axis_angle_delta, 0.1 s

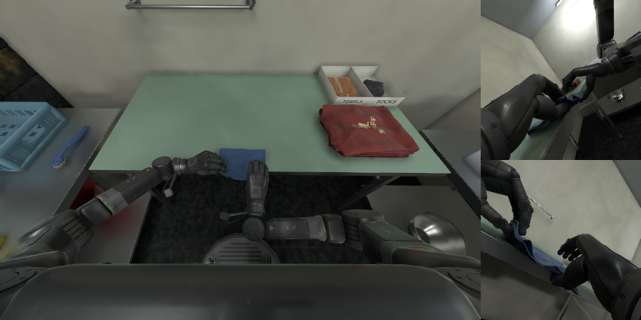R 401 -46 17, 87 -7 -50, 50 -4 87, 46, tips 15 16 124, 21 77 125, 4 77 125, -12 77 122, -27 80 109. L 394 68 27, 8 -82 -57, -5 57 -82, 0, tips 17 -42 123, 22 -56 125, 5 -52 125, -13 -49 122, -27 -51 110. Base. Head 0 54. Camera 82 1 574, 55 0 -83, 0 -100 0

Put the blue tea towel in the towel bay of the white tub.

right position: 0.0 -0.8 0.0; rotation: -0.03 0.01 -1.00 1.5; gripper: 4.6; thumb: 0.0 0.0 0.0; index: 0.0 -0.1 0.0; middle: 0.0 0.0 0.0; ring: 0.0 0.0 0.0; little: 0.0 0.1 0.0
left thumb: 0.2 -2.4 -1.1; index: -0.2 1.6 -0.7; middle: 0.0 0.7 -0.4; ring: 0.0 0.0 0.0; little: 0.0 0.0 0.0
base: 0.0 0.0 0.0
head: -0.1 0.0
